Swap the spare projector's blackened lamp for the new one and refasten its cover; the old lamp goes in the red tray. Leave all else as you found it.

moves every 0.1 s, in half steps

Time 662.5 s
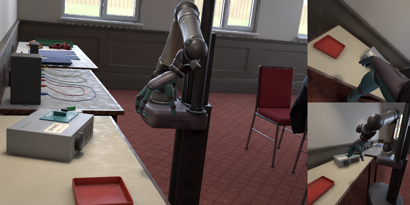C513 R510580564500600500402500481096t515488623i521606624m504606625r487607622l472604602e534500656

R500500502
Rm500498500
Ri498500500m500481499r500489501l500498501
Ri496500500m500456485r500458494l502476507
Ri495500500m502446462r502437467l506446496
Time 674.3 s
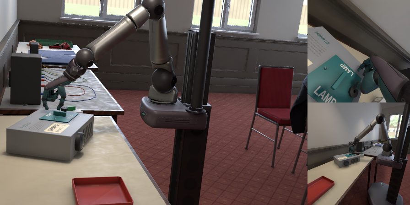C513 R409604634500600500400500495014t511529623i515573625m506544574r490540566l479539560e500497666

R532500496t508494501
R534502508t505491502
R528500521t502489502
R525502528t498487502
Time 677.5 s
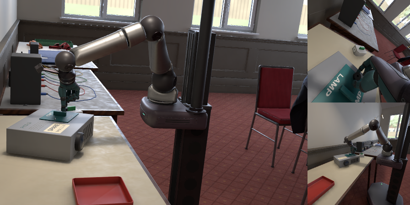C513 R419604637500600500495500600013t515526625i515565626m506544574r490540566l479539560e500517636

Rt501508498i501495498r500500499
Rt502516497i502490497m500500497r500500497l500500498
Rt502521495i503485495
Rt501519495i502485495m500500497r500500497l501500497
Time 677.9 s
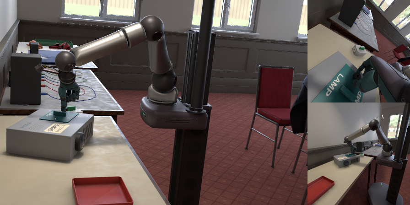C513 R420604636500600500495500600010t515529624i516564625m506544571r490540564l479539558e500517636

R501498504500490500500i502484495m500500497r500500497
R501498504500470500500m500500497l501501497
R501498504500442500500t502518495m500500497r500500497
R501498504500412502500
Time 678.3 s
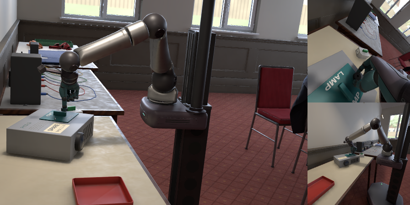C513 R419604636501600500481500598010t515529624i516563625m506544568r491540561l480540555e502515638

R500498502500390502500m500500497r499500497l500500498
R500498502500378500500
R502498502500376500500m500500497r500501498l500500498
R502498502500374500500
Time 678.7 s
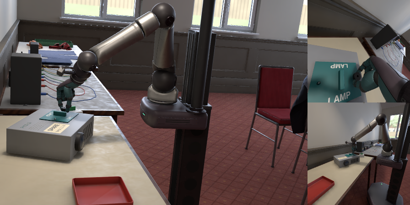C513 R419604637501600501420500559010t515528625i516563625m506544565r490540558l479540552e510504649

R502498502498378500500m500501498r500501499l500501499
R502498502498386500500
R502500502498396500500m500501499r499501499
R502498502498414502500
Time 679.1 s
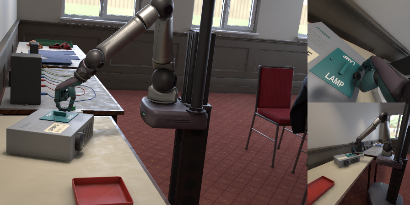C513 R419604637501600501400501499010t516529625i516564626m506545563r490541557l479541552e509495666

R502498502498432502500i502483494r500501499l500501499e467482569
R502498502498444502500
R502500502500450500500e464492559
R502498502500452500500
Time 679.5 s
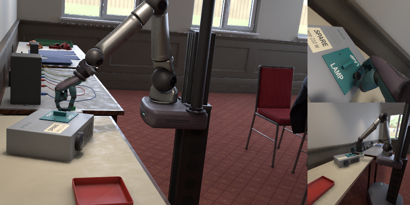C513 R419604636500600501406500466010t515530624i515564625m506545563r490542556l478542551e503493677

R502498502500452500500e455498569
R502498502500452500500
R502498502498452500500e452504571
R502498502498452500500
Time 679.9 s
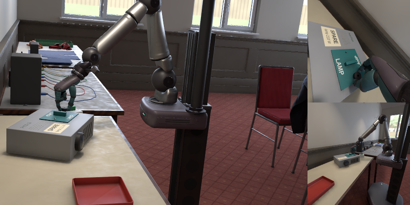C513 R419604636500600501417501445010t515530624i515564625m506545563r490542556l478542551e496493688

R502498502498452500500e456510563
R502500502500442500500
R502498502500426500500e438526574
R502498502500410500500
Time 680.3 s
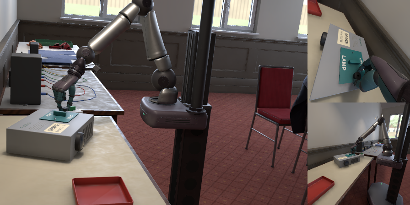C513 R419604636500600501443501418010t515530624i515565625m506545563r490542556l478542551e488495699

R502498502498396500500e415546572
R502498502498384500500
R502498502498378498500
R502498502498374500500
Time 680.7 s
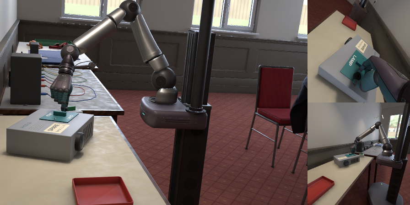C513 R419604636500600500505500400010t515530625i515564625m506545563r490542556l478542551e473503710

R503498504500374500500
R505498503500378500500
R503498504502394498500
R503498504502416498500
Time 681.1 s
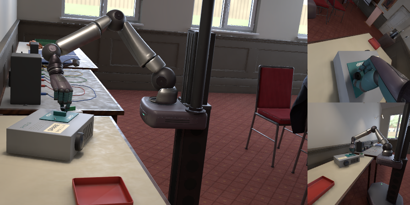C513 R419604636500600500566500425010t515530625i515564625m506545563r490542556l478542551e458515710

R503498504502438498500
R505498503500452500500
R505498503500460500500
R505496503500464500500
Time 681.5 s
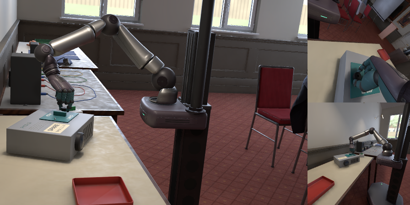C513 R419604636500600500585500447010t514530625i515564625m506545563r490542556l478542551e453521706

R503494504500476500500
R503492504
hold
R505492503
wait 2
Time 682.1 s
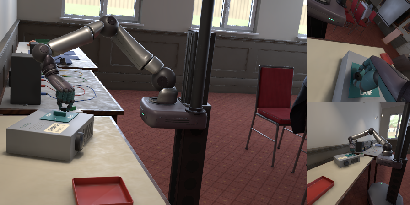C513 R419604636500600500589500455010t514529625i515564625m506545563r490542556l478542551e451522705

R502498502500500500500
hold
hold
hold
R502498502500500500500
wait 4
R502498502500500500500
hold
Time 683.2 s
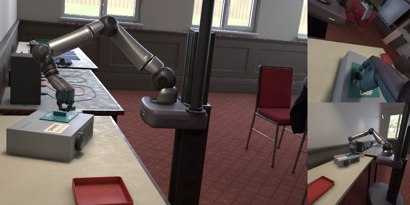C513 R419604636500600500590500455010t515529625i515564625m506545563r490542556l478542551e451523705

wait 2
Rt501510497i502489497r500501500
Rt500502500i500498500r500501500
Rt500498500i500502500r500499500
Rt500497500i500504500r500499500
Rt500493500i500508500m500500502r500499501l500499501
Rt501492500m500501504r500498503
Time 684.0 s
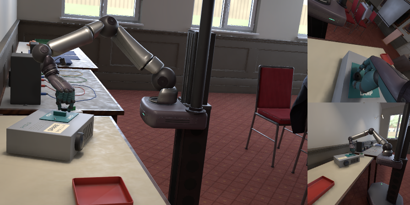C513 R420604636500600500590500455020t514523625i515571626m506545564r490541557l478541551e451523704

Rt501495500m500500506r500499506l500498505
Rm500500506
Rm500499505r500500503
Rr500500502l501500504
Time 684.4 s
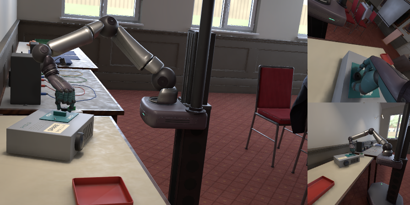C513 R419604636500600500590500455024t515520625i515573626m506545571r490540562l478539556e451523704

R500498502500508500500m500500502r500500502l501500504
R503498504500526500500t500501500m500500502r500500502l501500502
R503496504500550500500r500500502l500500501
R503496504500576500500m500499501r500500502
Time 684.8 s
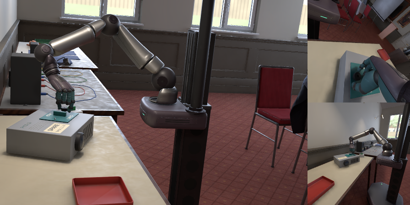C513 R420604636500600500581500441023t515520625i515573626m506544573r491540565l479539559e452521706

R503496504500596500500m500499501
R502498502500608500500
R502498502500612500500
R500498502500614500500
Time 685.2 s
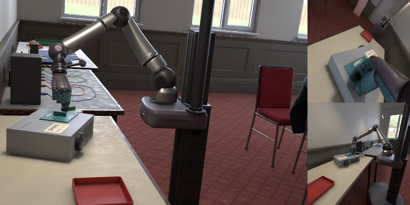C513 R420604636501600501532500405023t515520625i515573626m507543574r490540566l479539559e463511712

R500498502500614502500
R500498502498614502500
R500500502498612502500
R500500502500608502500
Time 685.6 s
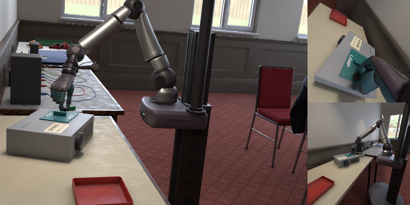C513 R420604636501600500468501405023t515520625i515573626m507543574r490540566l479539559e478500709

R500500502500602502500
R500496502500586502500
R500494502498568502500
R500494502498556502500e552484436
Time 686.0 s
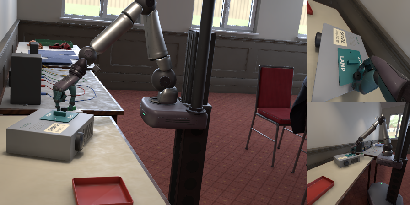C513 R419604636501600501427501431023t515520625i515573626m507543574r490540566l479539559e491494696

R500496502498552502500
R502498502500550500500e547494433
R502498500500548500500
R502498500500548500500e547502431
